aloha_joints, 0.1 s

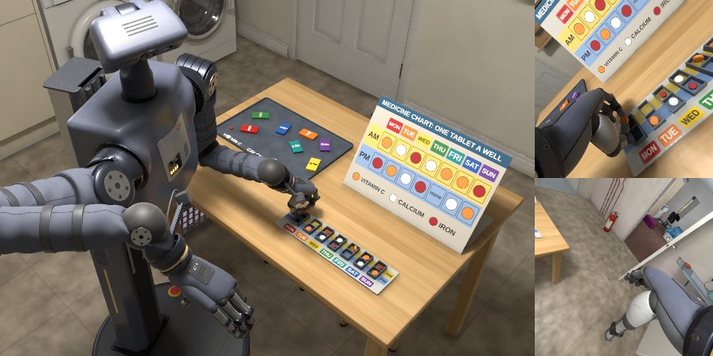R joints 35 122 -20 131 104 -54 31, 383 -380 390, 0 0 -100, 100 0 0, 96, tips 15 -12 123, 21 106 124, 4 106 125, -13 107 122, -28 104 102. L joints -9 16 -21 128 -26 -104 70, 371 249 34, 0 0 -100, -59 -81 0, 5, tips 17 -33 106, 18 -60 108, 7 -44 67, -9 -41 60, -21 -41 54. Torso joints 683. Base. Camera 661 -912 1236, -24 70 -67, 95 33 0
[-0.159, 0.283, -0.367, 2.237, -0.446, -1.813, 1.226, 0.05, 0.017, -0.033, 0.106, 0.018, -0.060, 0.108, 0.007, -0.044, 0.067, -0.009, -0.041, 0.060, -0.021, -0.041, 0.054, 0.604, 2.132, -0.347, 2.282, 1.809, -0.934, 0.544, 1.00, 0.015, -0.012, 0.123, 0.021, 0.106, 0.124, 0.004, 0.106, 0.125, -0.013, 0.107, 0.122, -0.028, 0.104, 0.102, 0.683, 0.000, 0.000, 0.000]

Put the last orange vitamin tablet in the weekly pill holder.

[-0.174, 0.279, -0.371, 2.206, -0.453, -1.776, 1.246, 0.01, 0.018, -0.035, 0.105, 0.018, -0.058, 0.107, 0.007, -0.044, 0.067, -0.010, -0.041, 0.059, -0.021, -0.041, 0.054, 0.603, 2.131, -0.347, 2.281, 1.809, -0.934, 0.544, 1.00, 0.015, -0.012, 0.123, 0.021, 0.106, 0.124, 0.004, 0.106, 0.125, -0.013, 0.107, 0.122, -0.028, 0.104, 0.102, 0.683, 0.000, 0.000, 0.000]
